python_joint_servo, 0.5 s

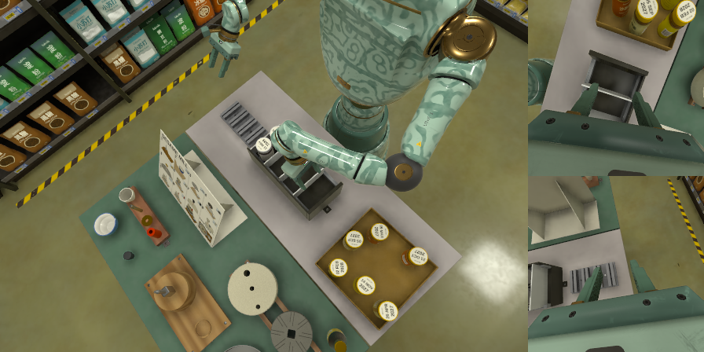R joints 34 86 -60 132 44 -58 -96, 410 -366 217, 64 1 -77, 1 -100 0, 50. L joints 72 24 -82 94 120 -141 39, 441 158 199, -5 34 -94, 99 13 -1, 61. Torso joints 431. Base. Camera 656 395 1173, -11 -33 -94, -76 64 -13
right.servo_j([0.597, 1.503, -1.041, 2.302, 0.767, -1.007, -1.682])
right.gripper.move(0.050)
left.servo_j([1.251, 0.425, -1.436, 1.638, 2.091, -2.456, 0.681])
left.gripper.move(0.061)
torso.move(0.431)
base.move(0.000, 0.000, 0.000)

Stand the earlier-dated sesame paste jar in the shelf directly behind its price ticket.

right.servo_j([0.599, 1.504, -1.040, 2.305, 0.771, -1.010, -1.682])
left.servo_j([1.105, 0.692, -1.289, 1.768, 1.775, -2.425, 0.080])
torso.move(0.430)
